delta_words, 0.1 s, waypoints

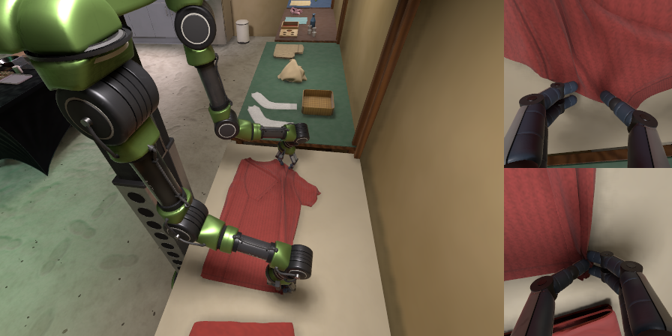R 70 920 289, 15 99 -3, 97 -16 -18, 0, tips 0 -6 142, 12 7 145, -12 7 144. L 142 920 901, 6 100 -4, -85 7 52, 33, tips 0 27 147, 12 -23 147, -12 -23 147. Base. Camera 1748, -3 72 69, 100 5 0

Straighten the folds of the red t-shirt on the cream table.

R left 1 near 1 tipright 1t500514493i500487494m500487494 L up 14 near 1 tipaway 0 open 1t500499499i500500500m500500500 B500500500
